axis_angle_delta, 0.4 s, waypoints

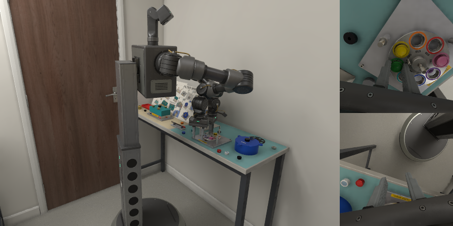R 276 -185 92, 0 0 -100, -77 63 0, 39. L 452 -37 45, 0 0 -100, -74 -67 0, 24. Base. Camera -311 -1300 639, 32 90 -30, 94 -34 1

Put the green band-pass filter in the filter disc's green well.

right position: 0.0 0.0 0.0
left position: 0.0 0.0 0.0; rotation: -0.22 -0.86 0.46 0.1; gripper: 3.9
base: 0.0 0.0 0.0
